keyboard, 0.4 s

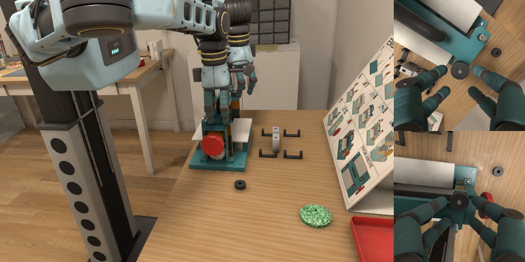R 23 313 681, 1 100 0, -13 0 -99, 35, tips 18 -25 131, 19 26 131, -19 22 130, -19 -22 131. L 100 313 848, 0 100 0, -32 0 95, 34, tips 19 26 131, 19 -25 131, -19 -22 130, -19 22 130. Base. Camera 1257, -5 46 89, 99 10 0

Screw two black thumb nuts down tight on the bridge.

R> d10 s5 q32 x1 L> a6 f1 w8 q32 x1 middle 0 -1 1 ring 0 2 0
